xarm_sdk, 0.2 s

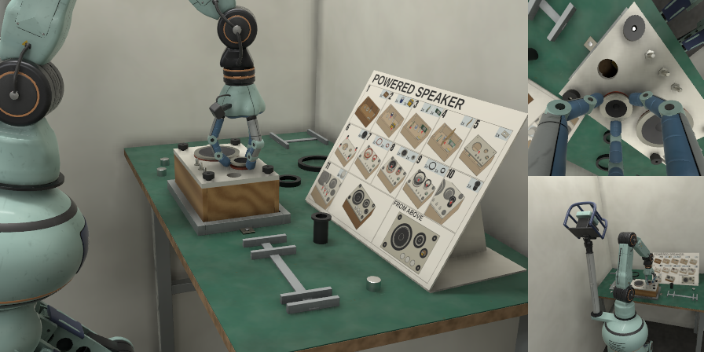R 345 -100 110, 2 0 -100, -25 97 -1, 43, tips 0 -29 146, 25 15 146, -26 15 146. Base. Camera -30 -1246 481, 33 89 -32, 94 -34 0
arm.set_servo_cartesian([345.1, -100.2, 109.8, -179.4, 1.2, -165.4])
arm.set_gripper_position(256)
arm.move_thumb(0.0, -29.0, 146.3)
arm.move_index(25.2, 14.9, 146.4)
arm.move_middle(-26.2, 14.7, 146.3)
base.move(0.0, 0.0, 0.0)

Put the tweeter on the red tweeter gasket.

arm.set_servo_cartesian([345.1, -100.2, 110.8, -179.4, 1.2, -165.4])
arm.set_gripper_position(265)
arm.move_thumb(0.0, -31.0, 146.3)
arm.move_index(27.2, 15.9, 146.4)
arm.move_middle(-28.2, 15.7, 146.3)
base.move(-0.1, 0.0, 0.0)
